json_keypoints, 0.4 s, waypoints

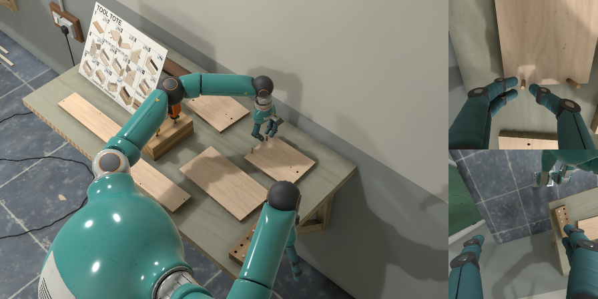R 317 -304 326, 0 0 -100, 0 100 0, 126, tips 0 -75 146, 12 74 147, -12 74 147. L 660 255 38, 5 -4 -100, -98 -17 -5, 18, tips 0 18 145, 12 -17 147, -12 -16 146. Base. Camera -165 -908 1605, 32 57 -76, 85 -52 -3
{"right": {"points": [317.2, -304.3, 446.2, 317.2, -377.3, 326.2, 317.3, -231.2, 326.2], "thumb": [0.0, -74.9, 145.6], "index": [11.5, 73.6, 146.7], "middle": [-11.5, 73.6, 146.7]}, "left": {"points": [653.3, 259.4, 158.0, 641.0, 251.9, 37.4, 678.0, 258.2, 39.1], "thumb": [0.0, 18.1, 145.5], "index": [11.5, -16.6, 146.6], "middle": [-11.5, -16.4, 146.5]}, "base": [0.0, 0.0, 0.000]}

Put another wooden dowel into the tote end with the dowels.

{"right": {"points": [317.3, -304.3, 446.0, 317.3, -377.3, 325.9, 317.4, -231.2, 326.0]}, "left": {"points": [653.0, 258.8, 171.7, 640.6, 251.3, 51.1, 677.8, 257.6, 52.8], "thumb": [0.0, 17.4, 145.4], "index": [11.5, -17.2, 146.5], "middle": [-11.5, -16.5, 146.0]}, "base": [0.0, 0.2, 0.000]}
